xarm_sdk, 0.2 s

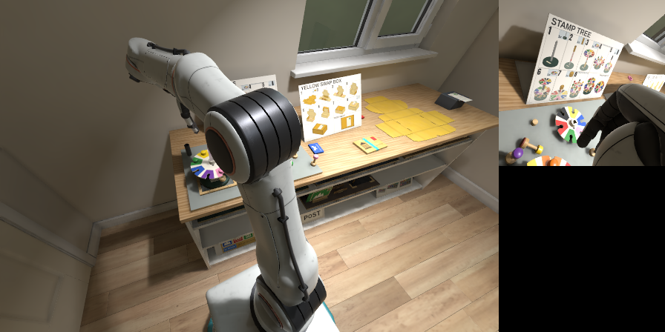R 662 11 265, -9 -4 -99, 56 -83 -2, 22, tips 21 36 177, 21 97 178, 9 62 105, -14 58 94, -31 55 85. Camera 14 121 688, 62 -31 -72, -44 -90 0
arm.set_servo_cartesian([661.8, 10.8, 264.6, -179.0, 5.8, 33.9])
arm.set_gripper_position(139)
arm.move_thumb(20.7, 36.0, 176.5)
arm.move_index(21.4, 97.5, 177.8)
arm.move_middle(9.0, 61.7, 105.2)
arm.move_ring(-14.0, 57.6, 93.8)
arm.move_little(-30.5, 55.5, 84.7)

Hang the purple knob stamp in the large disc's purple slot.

arm.set_servo_cartesian([704.2, 16.7, 239.5, -179.5, 7.6, 29.8])
arm.set_gripper_position(138)
arm.move_thumb(20.8, 36.1, 176.5)
arm.move_index(20.9, 97.0, 177.6)
arm.move_middle(8.8, 61.9, 105.6)
arm.move_ring(-14.0, 57.5, 93.5)
arm.move_little(-30.2, 55.5, 84.9)
